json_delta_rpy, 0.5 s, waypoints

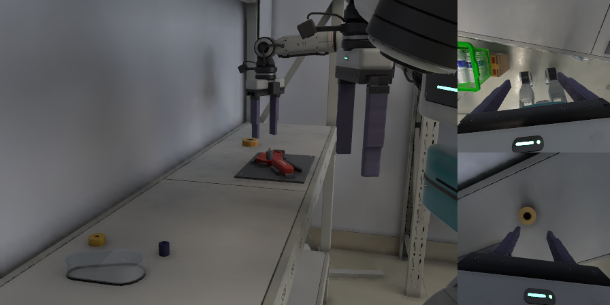R 378 -659 44, 0 0 -100, -73 -68 0, 72. L 304 25 136, 0 0 -100, 0 -100 0, 128. Base. Camera 518 696 303, -2 -97 -23, -100 2 0

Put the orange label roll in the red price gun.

{"right": {"position": {"x": 20.3, "y": -5.8, "z": 0.9}, "rotation": {"roll": -0.1, "pitch": -0.1, "yaw": 0.5}}, "left": {"position": {"x": -0.2, "y": 0.0, "z": 0.1}}}
